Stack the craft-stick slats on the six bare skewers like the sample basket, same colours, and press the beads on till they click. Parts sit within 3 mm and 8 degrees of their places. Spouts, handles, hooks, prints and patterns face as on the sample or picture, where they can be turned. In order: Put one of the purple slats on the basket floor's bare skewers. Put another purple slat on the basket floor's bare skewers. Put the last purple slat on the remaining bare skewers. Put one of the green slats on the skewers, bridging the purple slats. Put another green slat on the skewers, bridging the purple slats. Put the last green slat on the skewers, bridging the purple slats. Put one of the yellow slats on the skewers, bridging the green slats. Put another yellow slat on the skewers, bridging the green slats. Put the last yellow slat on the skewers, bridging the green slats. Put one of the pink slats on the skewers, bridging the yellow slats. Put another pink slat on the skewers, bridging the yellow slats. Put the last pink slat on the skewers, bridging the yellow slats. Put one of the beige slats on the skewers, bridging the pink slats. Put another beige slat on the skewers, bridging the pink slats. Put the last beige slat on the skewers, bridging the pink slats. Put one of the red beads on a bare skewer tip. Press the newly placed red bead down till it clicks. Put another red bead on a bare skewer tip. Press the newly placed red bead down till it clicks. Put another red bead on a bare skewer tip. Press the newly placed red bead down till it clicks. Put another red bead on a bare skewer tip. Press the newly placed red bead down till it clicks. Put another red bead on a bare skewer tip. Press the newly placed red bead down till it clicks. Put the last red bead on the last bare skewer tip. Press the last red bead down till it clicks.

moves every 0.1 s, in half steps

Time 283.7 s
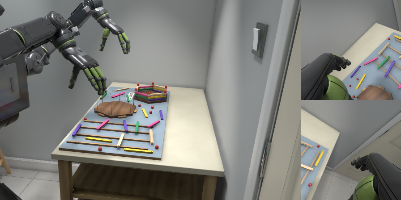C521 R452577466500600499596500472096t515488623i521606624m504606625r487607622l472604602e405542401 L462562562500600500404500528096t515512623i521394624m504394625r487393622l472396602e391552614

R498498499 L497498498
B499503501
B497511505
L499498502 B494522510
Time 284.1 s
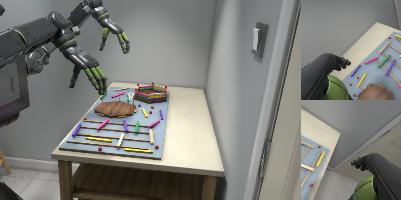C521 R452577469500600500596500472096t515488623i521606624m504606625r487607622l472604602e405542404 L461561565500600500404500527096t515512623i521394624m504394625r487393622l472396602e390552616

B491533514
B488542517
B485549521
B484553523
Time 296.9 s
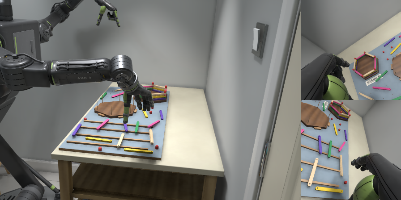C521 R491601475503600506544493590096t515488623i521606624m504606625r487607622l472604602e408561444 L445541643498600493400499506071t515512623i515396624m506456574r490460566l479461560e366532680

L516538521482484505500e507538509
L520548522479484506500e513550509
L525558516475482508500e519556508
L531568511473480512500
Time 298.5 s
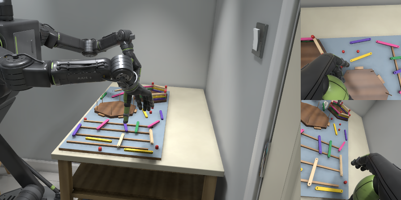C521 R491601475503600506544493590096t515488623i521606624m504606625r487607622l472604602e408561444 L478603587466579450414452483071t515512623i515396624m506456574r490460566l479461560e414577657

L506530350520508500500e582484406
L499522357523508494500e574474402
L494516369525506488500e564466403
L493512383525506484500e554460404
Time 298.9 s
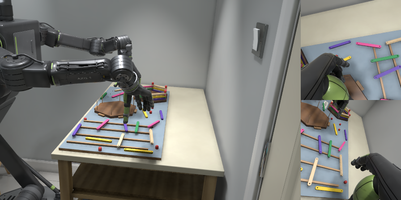C521 R491602475503600506544493590096t515488623i521606624m504606625r487607622l472604602e408561444 L478608558468589467410460481071t515512623i515396624m506456574r490460566l479461560e430572637

L492508397526506480500e546456403
L493502409524506478500e535454409
L494500423524506476500e524456420
L495494437522506474500e518454423
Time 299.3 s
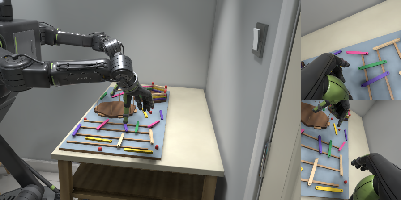C521 R491602475503600506544493590096t515488623i521606624m504606625r487607622l472604602e408561444 L478610541480597483405477479071t515512623i515396624m506456574r490460566l479461560e437562618

L496492450518504473500e511460435
L499492458516504475500e507460438
L501492466514504477500e504466448
L500490474510502481500e501476458
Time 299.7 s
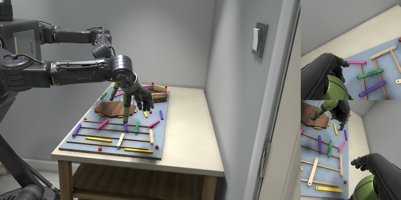C521 R491601475503600506544493590096t515488623i521606624m504606625r487607622l472604602e408561444 L479608531500600497402499481071t515512623i515396624m506456574r490460566l479461560e439554605

Re504498504 L501490482507502485500e499482468
L501492490505502490500e500488476
Re504506504 L498498496502502494500e501494486
hold
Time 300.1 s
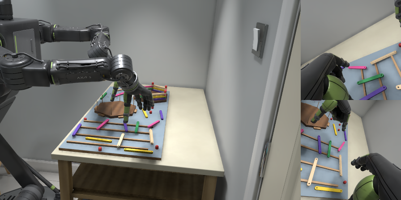C521 R491602475504600506544493590096t515488623i521606624m504606625r487607622l472604602e408560444 L480607529507600501402507482071t515512623i515396624m506456574r490460566l479461560e439550600

hold
L498492502500500500500
hold
L498498502t500495501i500505501
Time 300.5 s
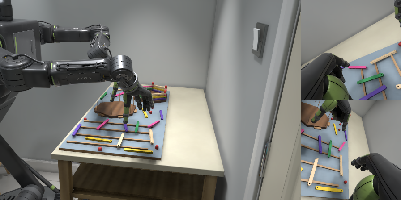C521 R491601475503600506544493590096t515488623i521606624m504606625r487607622l472604602e408561444 L479607529507600501402507483071t515512623i515396624m506456574r490460566l479461560e439550600

L498500502t500488501i500512501
L498504502t500487501i500512500
L498510502t500488498i500507499
L498516502t500489493i500508490
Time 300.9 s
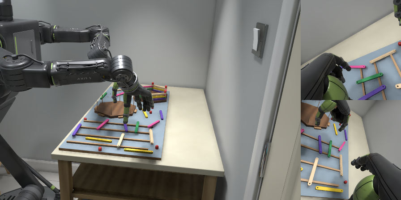C521 R491601475503600506544493590096t515488623i521606624m504606625r487607622l472604602e408561444 L479609529507600501402507483049t515497623i515410625m506456574r490460566l479461560e439551600

L498520504t500487485i500512482
L498526504t501489484i501511483
L498532502t501489488i501509490
L498540502t501488495i501510498
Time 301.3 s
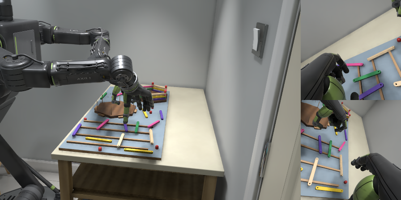C521 R491601475503600506544493590096t515488623i521606624m504606625r487607622l472604602e408561444 L479616529506600501402506483027t516482607i516425608m506456574r490460566l479461560e439554600

L498544502t501489498i501512500
L498546502t501490500i501510500
L500546502i501505500e497526492
L498546504i500503500e496524494
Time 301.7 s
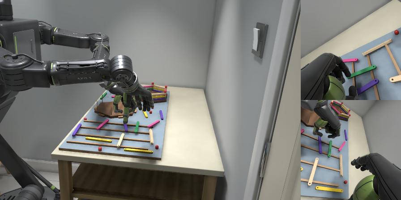C521 R491601475503600506544493590096t515488623i521606624m504606625r487607622l472604602e408560444 L479625529506600501402506483011t517471607i518435608m506456574r490460566l479461560e439560599

L498540502t499503499i501506498m500500499r500499499l500500499e497522492
L498536502t500503500i500501500m500500501r500499500l500500499e499518490
L498520502t500499499i501503499m500500501r500500499e498514496
L498510504t501490496i501508496m500500498r500500498l500499498e498512498
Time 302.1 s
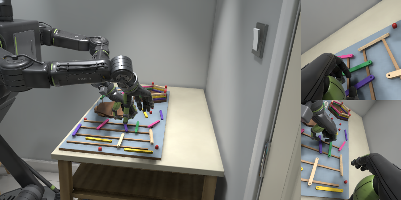C521 R491602475503600506544493590096t515488623i521606624m504606625r487607622l472604602e408561444 L479633529506600501402507483010t517473606i518438607m506457574r490460566l479461559e438564597

L500502502t500498499i500501499m500500499r499500500l500500501e498506498
Lt500500501i499496501m500500501r500500501e500500494
L498498502m500500502l500500501
Li499496502
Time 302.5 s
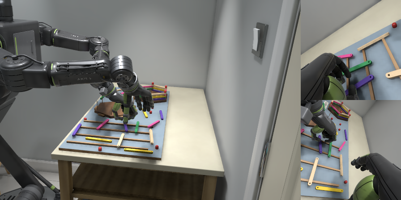C521 R491602475503600506544493590096t515488623i521606624m504606625r487607622l472604602e408561444 L479633529507600501402507483008t517469606i518437607m506457574r490460566l478461559e438564597

hold
L500502504
L500508504
L500510502
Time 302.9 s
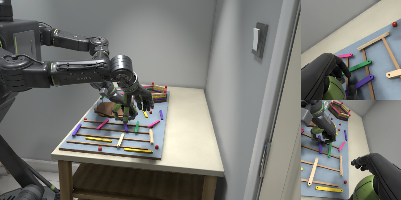C521 R491601475503600506544493590096t515488623i521606624m504606625r487607622l472604602e408561444 L480634529507600501402507483008t517470607i518436608m506457574r490460566l478461559e438565597

L500510502
L500508502
L500508504
L500508502
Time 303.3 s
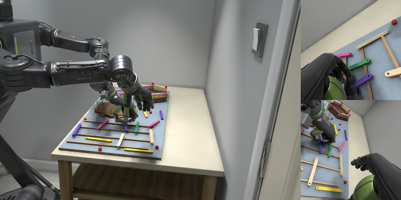C521 R491601475503600506544493590096t515488623i521606624m504606625r487607622l472604602e408561444 L480637529506600501402507483008t517470607i518436608m506457574r490460566l478461559e438566597

L500510502
L498508502
L498508502
L498508502
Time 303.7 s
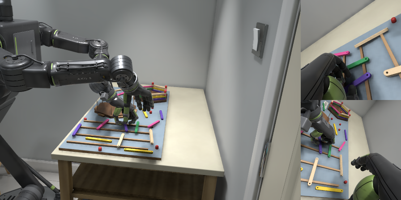C521 R491602475503600506544493590096t515488623i521606624m504606625r487607622l472604602e408561444 L480639529507600501402507483008t517470607i518436608m506457574r490460566l478461559e438568597

L498508502
L498508502
L498508502
L498508502
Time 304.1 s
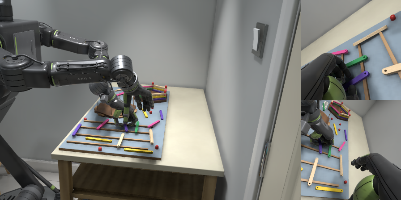C521 R491601475503600506544493590096t515488623i521606624m504606625r487607622l472604602e408561444 L480641529507600501402507483008t517470607i518436608m506457574r490460566l478461559e437569596

L498508502
L498510502
L498510502
L498508502
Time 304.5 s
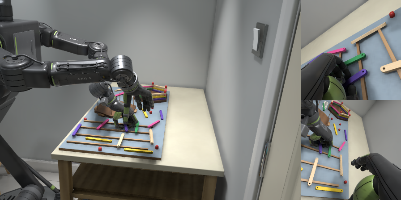C521 R491601475503600506544493590096t515488623i521606624m504606625r487607622l472604602e408561444 L480644529507600501402507483008t517470607i518436608m506457574r490460566l478461559e437571596

L498506502
L498508502
L498498502
hold
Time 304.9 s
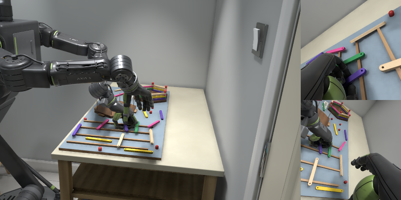C521 R491601475503600506544493590096t515488623i521606624m504606625r487607622l472604602e408561444 L480645529507600501402507483008t517469606i518436608m506457574r490460566l478461559e437572596

hold
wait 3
L500496504
L500492504
L498488502
